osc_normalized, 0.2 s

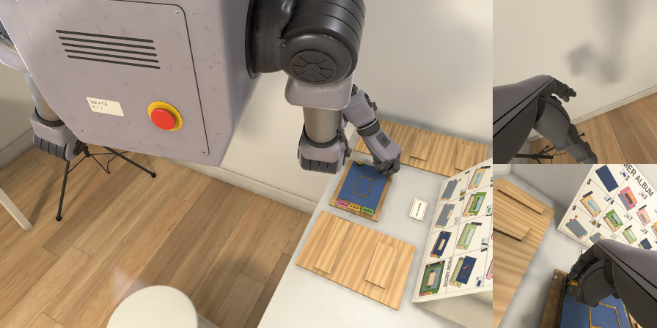R 424 -408 781, -2 -5 -100, -43 -90 5, 9, tips 12 35 124, 21 58 124, 5 60 125, -12 43 55, -28 40 51. L 487 386 893, 0 0 -100, -100 0 0, 96, tips 15 12 123, 26 -105 124, 5 -106 125, -16 -106 122, -40 -102 103. Base. Camera -405 -270 1619, 65 23 -73, 29 -96 -5

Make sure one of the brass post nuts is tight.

[0.003, 0.001, 0.000, 0.002, 0.015, 0.069, 0.83, 0.003, -0.011, 0.000, 0.001, 0.006, 0.001, 0.000, 0.008, -0.003, 0.000, 0.000, 0.000, 0.000, 0.000, 0.000, 0.000, 0.000, 0.000, 0.000, 0.000, 0.000, -1.00, 0.000, 0.000, 0.000, 0.000, 0.000, 0.000, 0.000, 0.000, 0.000, 0.000, 0.000, 0.000, 0.000, 0.000, 0.000, 0.000, 0.000, 0.000]
